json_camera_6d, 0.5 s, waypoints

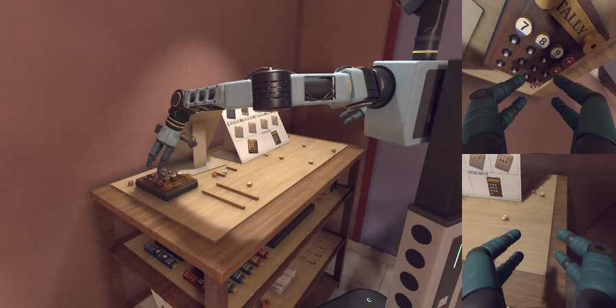R 561 -177 1333, -69 45 57, 49 -29 82, 49, tips 19 -32 131, 19 32 131, -19 32 131, -19 -32 131. L -243 27 894, -47 84 28, -2 30 -95, 38, tips 19 27 131, 19 -27 131, -19 -27 131, -19 27 131. Base. Camera 418, 0 -95 -33
{"right": {"position": [0.561, -0.177, 1.333], "rotation": [-0.531, -0.847, 0.023, 0.494, -0.288, 0.820], "gripper": 0.049, "thumb": [0.019, -0.032, 0.131], "index": [0.019, 0.032, 0.131], "middle": [-0.019, 0.032, 0.131], "ring": [-0.019, -0.032, 0.131]}, "left": {"position": [-0.243, 0.027, 0.894], "rotation": [0.884, 0.449, 0.128, -0.016, 0.303, -0.953], "gripper": 0.038, "thumb": [0.019, 0.027, 0.131], "index": [0.019, -0.027, 0.131], "middle": [-0.019, -0.027, 0.131], "ring": [-0.019, 0.027, 0.131]}, "base": [0.000, 0.000, 0.000]}

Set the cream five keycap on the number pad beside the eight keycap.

{"right": {"position": [0.562, -0.177, 1.333], "rotation": [-0.529, -0.848, 0.023, 0.495, -0.287, 0.820], "gripper": 0.048, "thumb": [0.019, -0.032, 0.131], "index": [0.019, 0.032, 0.131], "middle": [-0.019, 0.032, 0.131], "ring": [-0.019, -0.032, 0.131]}, "left": {"position": [-0.096, 0.002, 0.956], "rotation": [0.609, 0.662, -0.437, -0.601, 0.025, -0.799], "gripper": 0.041, "thumb": [0.019, 0.028, 0.131], "index": [0.019, -0.029, 0.131], "middle": [-0.019, -0.029, 0.131], "ring": [-0.019, 0.029, 0.131]}, "base": [0.000, 0.000, 0.000]}
